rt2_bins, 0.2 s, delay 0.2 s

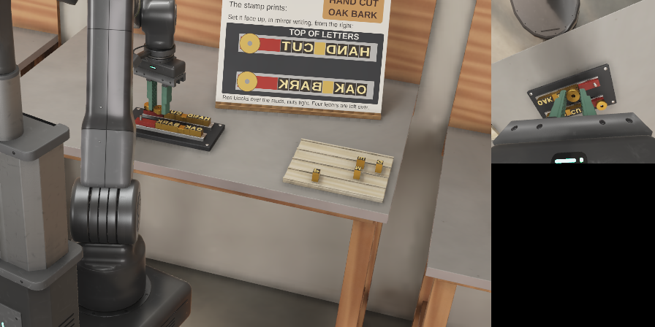R 483 168 932, 1 -1 -100, 4 100 -1, 25. Camera -920 -749 1800, 77 38 -52, 48 -88 7

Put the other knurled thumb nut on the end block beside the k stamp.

0 128 137 122 126 128 142 210
